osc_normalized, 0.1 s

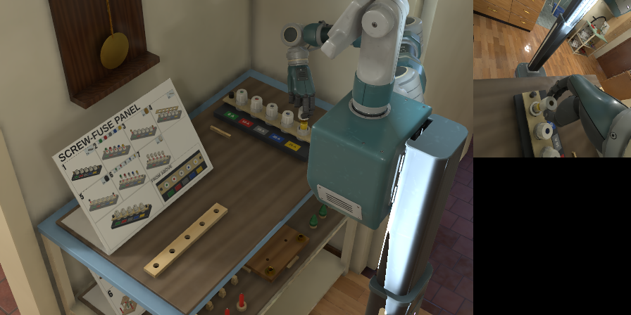R 416 -372 142, 0 1 -100, -73 68 0, 27, tips 15 26 124, 24 68 125, 6 68 125, -10 43 56, -22 42 51. Base. Camera -354 931 1309, 46 -58 -67, -79 -62 0

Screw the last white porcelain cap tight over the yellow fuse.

[-0.001, -0.009, -0.031, 0.000, 0.000, 0.000, 0.75, 0.000, 0.000, 0.000, 0.000, 0.000, 0.000, 0.000, 0.000, 0.000, 0.000, 0.000, 0.000, 0.000, 0.000, 0.000, 0.000, 0.000, 0.000]
